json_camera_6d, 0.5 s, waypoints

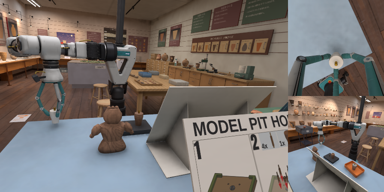R -402 78 728, -6 97 25, -74 -21 64, 36, tips 0 -24 199, 21 13 200, -21 12 199. Base. Camera 349, 6 -96 -26
{"arm": {"position": [-0.402, 0.078, 0.728], "rotation": [-0.671, 0.146, -0.727, -0.739, -0.211, 0.640], "gripper": 0.036, "thumb": [0.000, -0.024, 0.199], "index": [0.021, 0.013, 0.200], "middle": [-0.021, 0.012, 0.199]}, "base": [0.000, 0.000, 0.000]}

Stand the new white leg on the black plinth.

{"arm": {"position": [-0.402, 0.065, 0.724], "rotation": [-0.671, 0.147, -0.727, -0.739, -0.212, 0.639], "gripper": 0.021, "thumb": [0.000, -0.010, 0.195], "index": [0.003, 0.000, 0.193], "middle": [-0.004, 0.003, 0.194]}, "base": [0.000, 0.000, 0.000]}
